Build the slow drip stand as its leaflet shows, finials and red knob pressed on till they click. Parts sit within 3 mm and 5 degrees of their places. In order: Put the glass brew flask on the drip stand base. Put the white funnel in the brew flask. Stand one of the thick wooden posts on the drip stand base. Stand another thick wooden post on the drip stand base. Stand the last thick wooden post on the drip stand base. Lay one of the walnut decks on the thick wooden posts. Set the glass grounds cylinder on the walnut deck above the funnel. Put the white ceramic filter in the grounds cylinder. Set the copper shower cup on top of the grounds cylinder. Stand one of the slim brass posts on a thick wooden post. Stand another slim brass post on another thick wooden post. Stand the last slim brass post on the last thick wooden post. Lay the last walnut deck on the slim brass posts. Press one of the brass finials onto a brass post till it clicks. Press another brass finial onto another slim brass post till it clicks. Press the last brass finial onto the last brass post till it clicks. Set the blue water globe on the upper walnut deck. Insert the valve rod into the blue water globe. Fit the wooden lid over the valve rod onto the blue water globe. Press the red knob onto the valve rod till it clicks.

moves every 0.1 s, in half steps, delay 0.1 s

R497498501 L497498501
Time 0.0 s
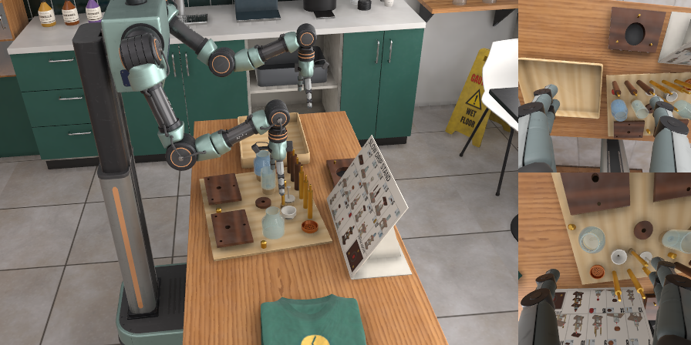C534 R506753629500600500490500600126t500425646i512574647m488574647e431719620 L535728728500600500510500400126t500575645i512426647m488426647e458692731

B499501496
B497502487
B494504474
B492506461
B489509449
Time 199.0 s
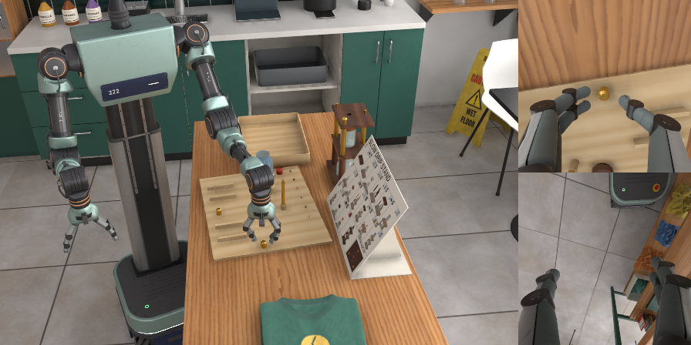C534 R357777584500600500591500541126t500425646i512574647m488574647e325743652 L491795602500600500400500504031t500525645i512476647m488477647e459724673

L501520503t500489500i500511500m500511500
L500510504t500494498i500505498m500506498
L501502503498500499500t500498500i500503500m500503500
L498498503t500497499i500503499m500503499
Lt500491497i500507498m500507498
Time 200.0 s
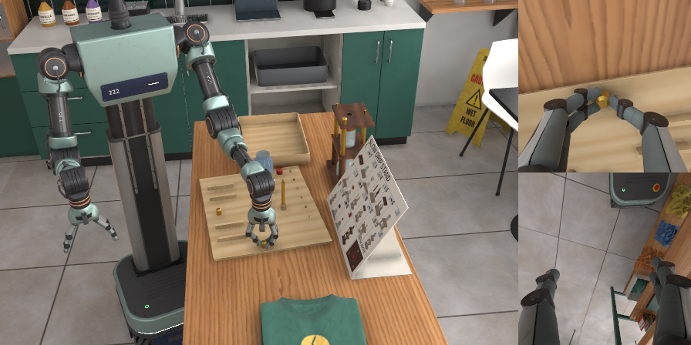C534 R358777584500600500591500541126t500425646i512574647m488574647e325743652 L491799602500600500400500504009t500514644i512488646m488488646e459724673

Lm500510496
Lt500488496i500509497
Lt500488495i500510496
hold
L501494503t500487494m500511496
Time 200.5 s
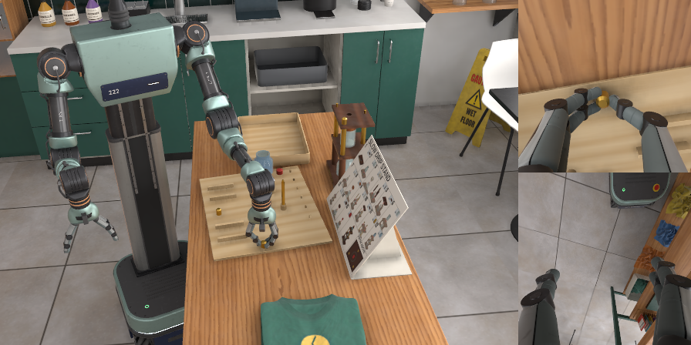C534 R358777584500600500591500541126t500425646i512574647m488574647e325743652 L491798602500600500400500504009t500513644i512488646m488488646e459724673

L503480504i500511496
L507464508
L521450523
L538444539t500486493i500511495
L553440553500498500500t500485493i500512495m500512495
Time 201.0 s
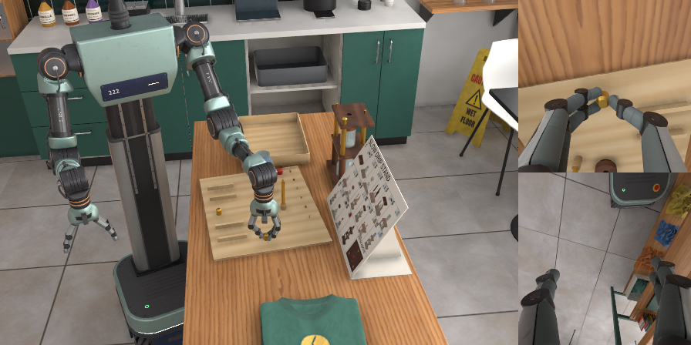C534 R357777584500600500591500541126t500425646i512574647m488574647e325743652 L495790605500600500400500504008t500513644i512488646m488488646e460726676

L563438560m500513495
L566440562502498501500
L566438562502498501500
L563440563500498500500
L565442564500498500500
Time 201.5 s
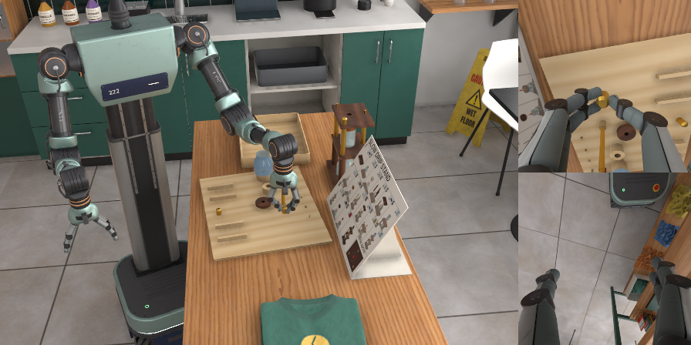C534 R358777584500600500591500541126t500425646i512574647m488574647e325743652 L511775620500600500400500502008t500513644i512488646m488488646e471728688

L568440563500496500500
L566442562
L569444564
L568448563502498501500
L568448563500496500500
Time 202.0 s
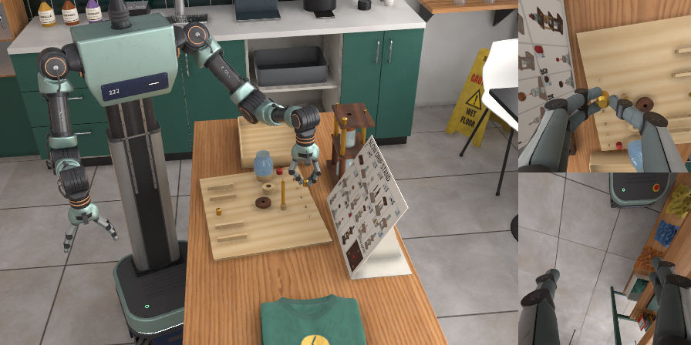C534 R358777584500600500591500541126t500425646i512574647m488574647e325743652 L530760637500600500400500500008t500513644i512488646m488488646e487723701

L570446567501496498500
L568450566501496498500
L569450564
L571446565500498500500
L568444563500498500500
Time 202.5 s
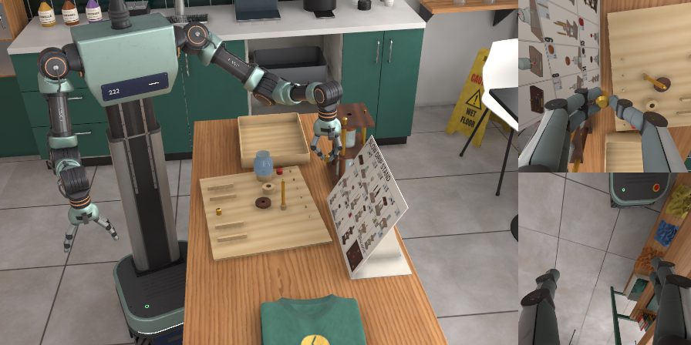C534 R358777584500600500591500541126t500425646i512574647m488574647e325743652 L549747654500600500400500497008t500513644i512488646m488488646e500712713

L566442562499496497500
L566438562499496497500
L563436560
L559436558501498498500
L556436564501496498500
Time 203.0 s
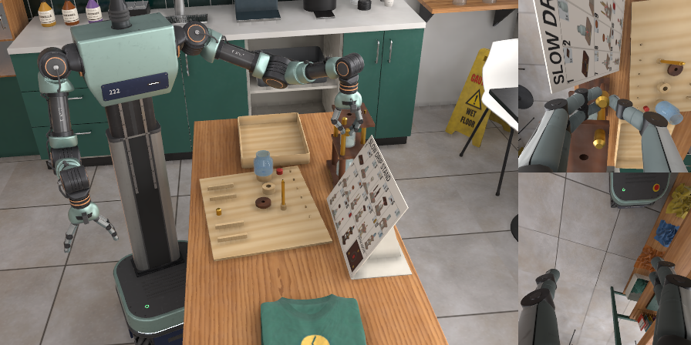C534 R358777584500600500591500541126t500425646i512574647m488574647e325743652 L567731670501600499400501494008t500513644i512488646m488488646e509699719

L555438570
L550448578501498498500
L547458588501498498500
L539474593500496500500
L532488594
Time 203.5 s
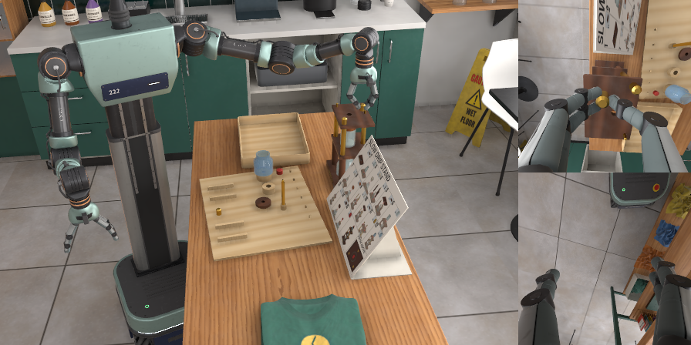C534 R358777584500600500591500541126t500425646i512574647m488574647e325743652 L582718690501600500400501491008t500513644i512488646m488488646e513687722

L521504574502498501500
L512516552
L503524527
L500524509
L497518501
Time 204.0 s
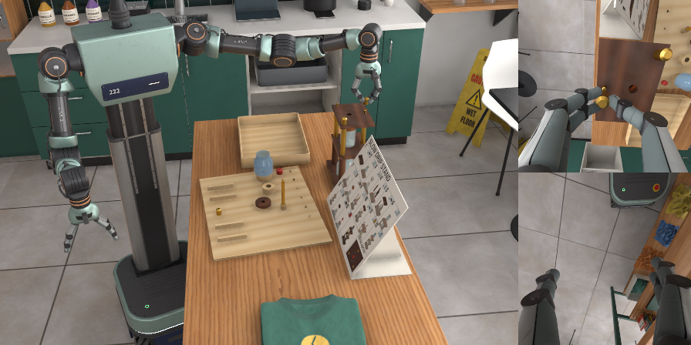C534 R358777584500600500591500541126t500425646i512574647m488574647e325743652 L587722704500600500400500490008t500513644i512488646m488488646e514683730

L496512500
hold
hold
hold
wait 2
L493496501
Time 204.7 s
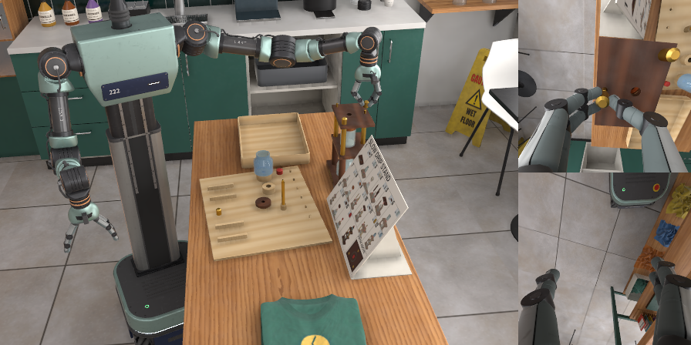C534 R358777584500600500591500541126t500425646i512574647m488574647e325743652 L587725704500600500400500490008t500513644i512488646m488488646e513684730

L491496500
hold
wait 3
Li500513494
hold
hold
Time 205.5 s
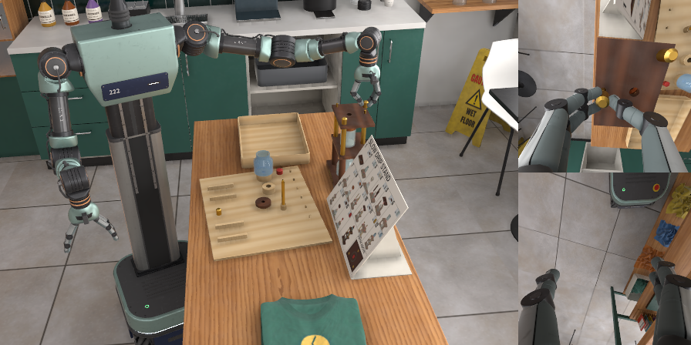C534 R358777584500600500591500541126t500425646i512574647m488574647e325743652 L587725704500600500400500490008t500513644i512488646m488488646e513684731

hold
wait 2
L495498502
L495504502
L496508503
L497508501
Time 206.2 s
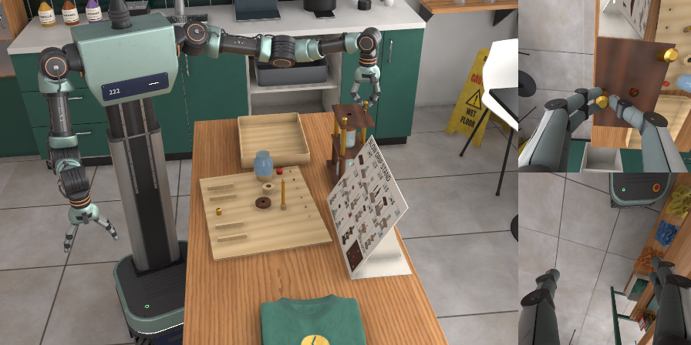C534 R358777584500600500591500541126t500425646i512574647m488574647e325743652 L586726704500600501401500490008t500513644i512488645m488489646e513684732

L496506500
L496504500
L496500503
L496500503
L496500503
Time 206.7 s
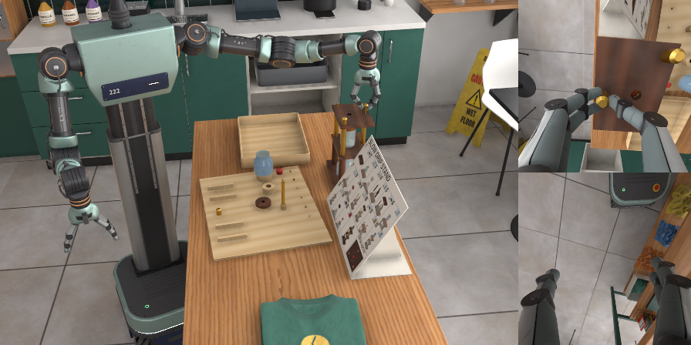C534 R358777584500600500591500541126t500425646i512574647m488574647e325743652 L587728704500600500400500490008t500513644i512488645m488489646e513685732

L495502502
L495502502
L496504503
L496506503
L496510500
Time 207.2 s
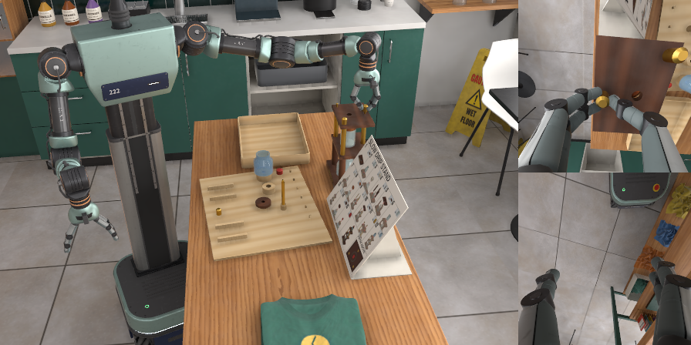C534 R358777584500600500591500541126t500425646i512574647m488574647e325743652 L587729704500600500400500490008t500513644i512488645m488489646e513685732

L497508501
hold
hold
L495498502
hold
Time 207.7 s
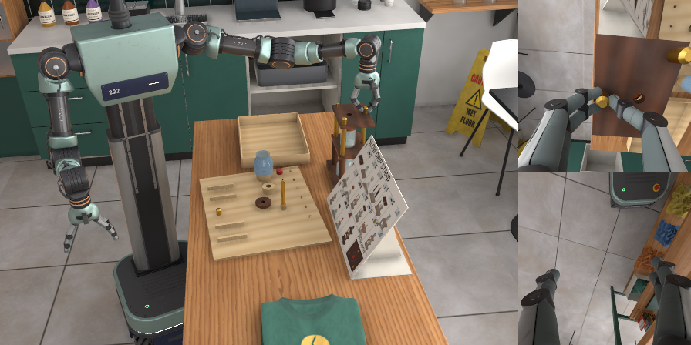C534 R358777584500600500591500541126t500425646i512574647m488574647e325743652 L587731704501600500400501490008t500513644i512488645m488489646e513686732

hold
L496504503t500482491i500515493m500514493
L496510503t500478489i500518492m500517492
L495514502m500518492
L497520501t500478488
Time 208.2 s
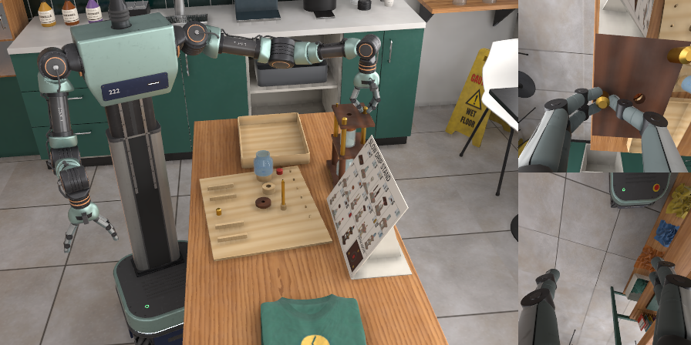C534 R358777584500600500591500541126t500425646i512574647m488574647e325743652 L586731704501600500400501490007t500513644i512489645m488489645e513686732

L499524502i500518492
L498528499
L498528499
L499526502
L499516502
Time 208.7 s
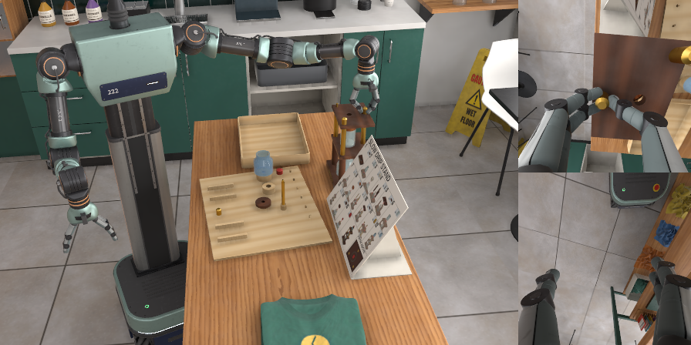C534 R357777584500600500591500541126t500425646i512574647m488574647e325743652 L586732704502600500401502490006t500512643i512489645m488489645e513687733

L499506502
L500500500
L497496501
L495496502
hold
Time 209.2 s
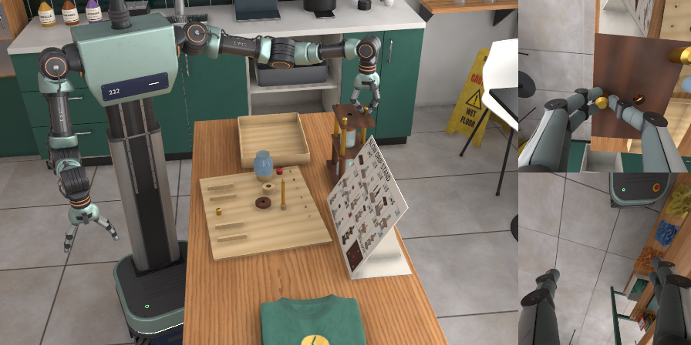C534 R358777584500600500591500541126t500425646i512574647m488574647e325743652 L587732704501600500401501490006t500512643i512489645m488489646e513686732

hold
hold
Lt500483492i500514495m500514494
L497498501t500494497i500505498m500505498
Lt500501500i500499500m500499500
L495498502t500502500i500498500m500498500
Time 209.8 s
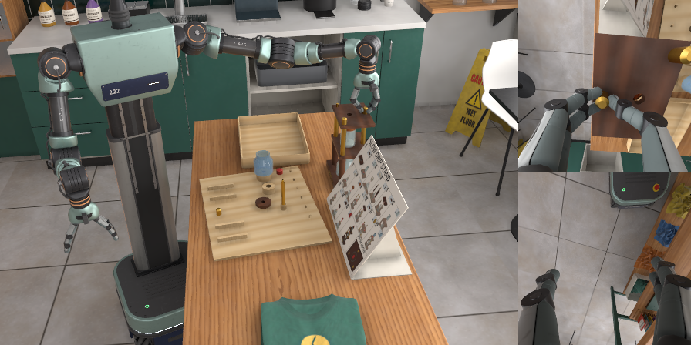C534 R358777584500600500591500541126t500425646i512574647m488574647e325743652 L587731704501600500400501490008t500513644i512488645m488489646e513686732

L495496502t500502500i500497500m500497500
L496490503t500503500i500496500m500496500
L497472501t500514501i500486500m500484500
L496454500t500515501i500485501m500481500
L490444490t500511501i500489501m500487500
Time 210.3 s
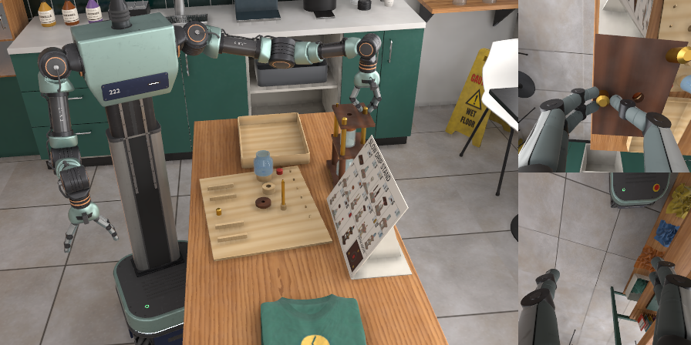C534 R358777584500600500591500541126t500425646i512574647m488574647e325743652 L587728704500600500400500490025t500522645i512479646m488479646e513685731

L485446473t500505501m500495501
L476466445500502500500
L466490421i500499500m500501500
L462506405500502500500
L460514400500502500500
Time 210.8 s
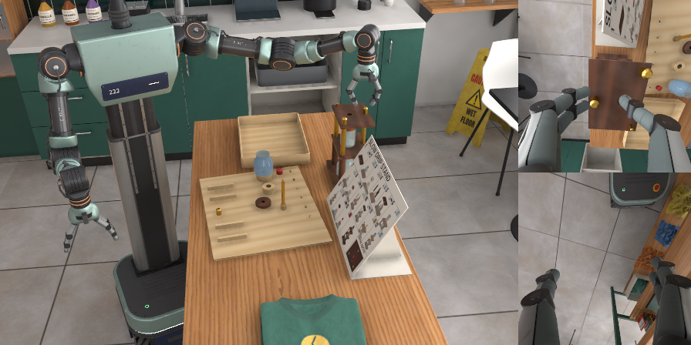C534 R358777584500600500591500541126t500425646i512574647m488574647e325743652 L581720690501600500400501491042t500530646i512471646m488471647e513687722

L461520402
L461524410499502502500
L470524435
L480524459498502499500
L490516481
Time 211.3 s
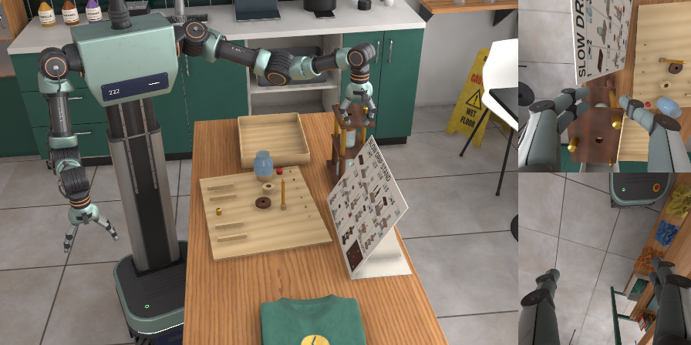C534 R358777584500600500591500541126t500425646i512574647m488574647e325743652 L573725669500600500400500492042t500530646i512471646m488471646e510692710

hold
hold
hold
R497498501
R497490501e501492498 L496488503e498490495
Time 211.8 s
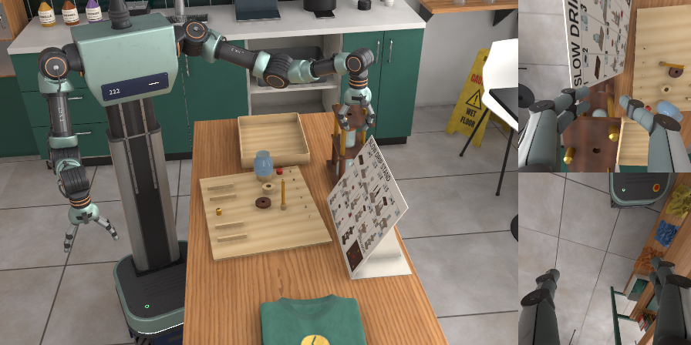C534 R358777584500600500591500541126t500425646i512574647m488574647e325743652 L573728666500600500400500493042t500530646i512471646m488471646e509693709

R497478501e501478498 L496476503e498478495
R497464501e502464497 L496462503e498464495
R497452501e502458497 L496450503e499456493
R497446501e503456495 L495444502e499452493
R497450501e503458495 L495448502e499454493
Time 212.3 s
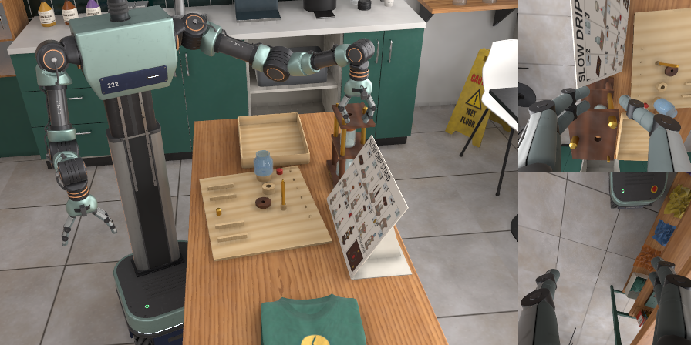C534 R358767584500600500591500541126t500425646i512574647m488574647e325735652 L573718666500600500400500493042t500530646i512471646m488471646e510684709

R497454501e502458497 L497452501e499456493
R497458501e501458498 L497456501e498458495
R497460501e503458499 L496460503e498460495
R497460501e503458499 L496458503e498458495
R496458503e503458499 L496456503e498458495
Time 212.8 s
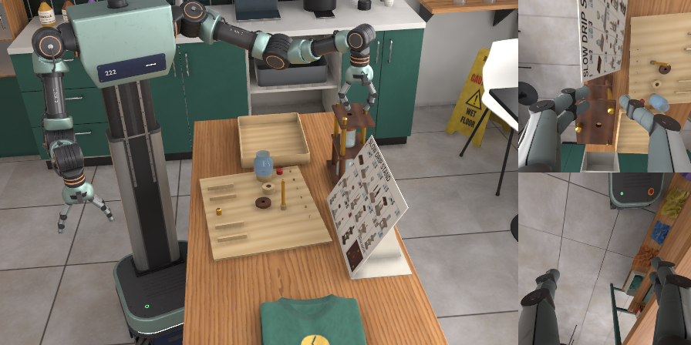C534 R358757584500600500591500541126t500425646i512574647m488574647e325726652 L573708666500600500400500493042t500530646i512471646m488471646e510675709

R496458503e503458499 L495456502e498458495
R497460501e503458499 L495458502e498458495
R497468501e502458501 L496466503e497460496
R497482501e502472501 L496482503e497474496
hold
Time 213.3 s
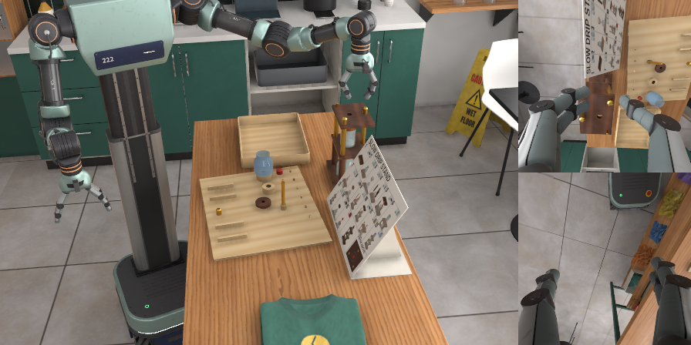C534 R358747584500600500591500541126t500425646i512574647m488574647e325713652 L573698666500600500400500493042t500530646i512471646m488471646e509664709

hold
hold
hold
hold
B496497500
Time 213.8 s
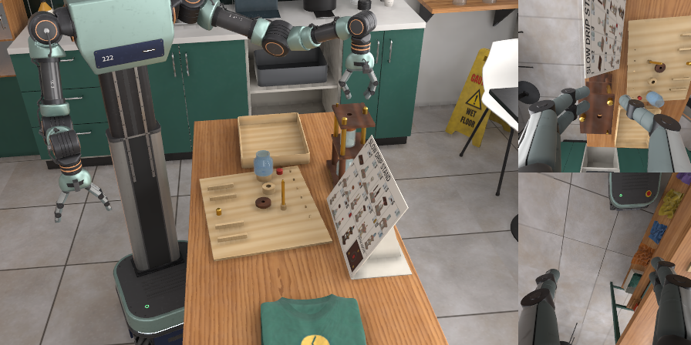C534 R358747584500600500591500541126t500425646i512574647m488574647e325714652 L573698666500600500400500493042t500530646i512471646m488471646e509664709

B485490500
R495498504 B472481500
B463475500
B463474501
B469478501
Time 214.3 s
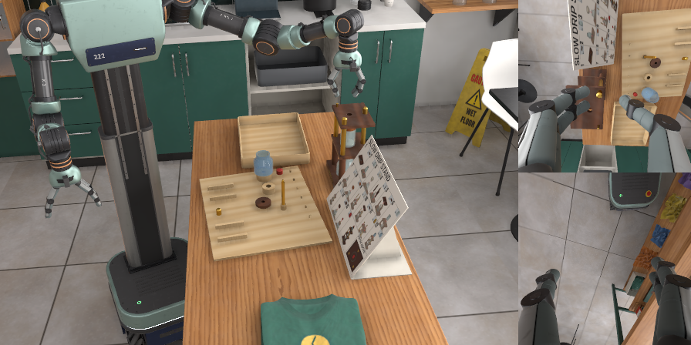C534 R346747591500600500591500541126t500425646i512574647m488574647e314714659 L561698674500600500400500493042t500530646i512471646m488471646e499664716

B483488500
hold
hold
R517502491
hold
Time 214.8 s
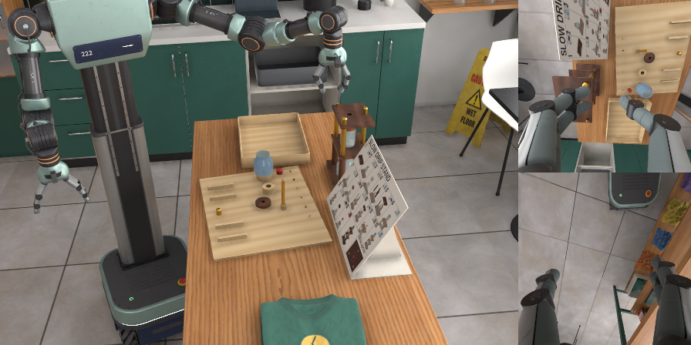C534 R339747595500600500591500541126t500425646i512574647m488574647e306713664 L554699677500600500400500493042t500530646i512471646m488471646e490664720

hold
L481482514
hold
hold
hold
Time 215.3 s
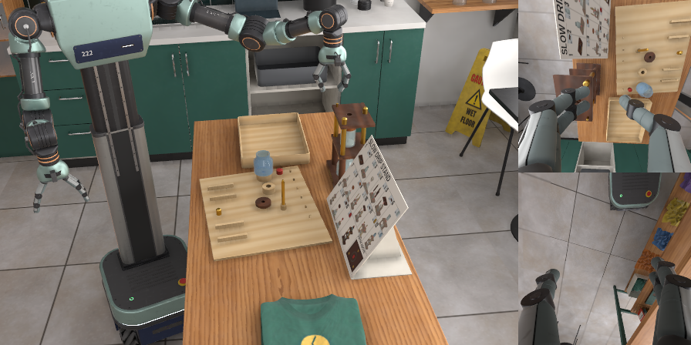C534 R338747596500600500591500541126t500425646i512574647m488574647e306714664 L553697679501600499400501493042t500530646i512471646m488471646e490664721

hold
L477510496
L448520494
L426536488500502500500
L415550480500504500500
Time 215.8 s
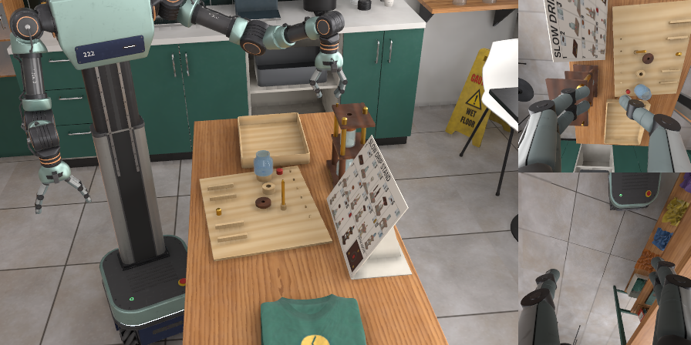C534 R339747596500600500591500541126t500425646i512574647m488574647e306714664 L545703676501600500400501494042t500530646i512471646m488471646e489670726

L413562474
L413568472499502502500
L412570473499502502500
L412568476499502502500
L412568476499502502500
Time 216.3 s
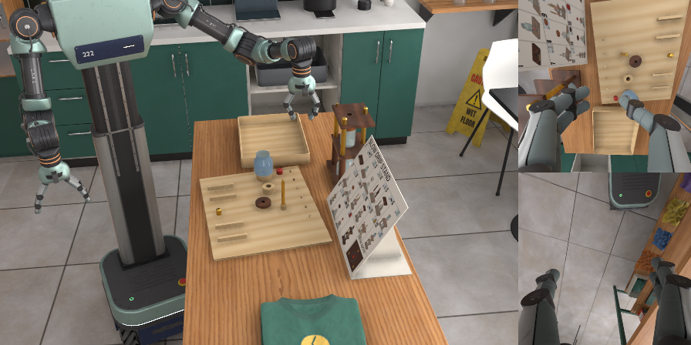C534 R339747595500600500591500541126t500425646i512574647m488574647e306714664 L523721669501600500400501496042t500530646i512471646m488471646e481684734

L412568478
L414570477500504500500
L413570474
L415570475
L414570477500502500500
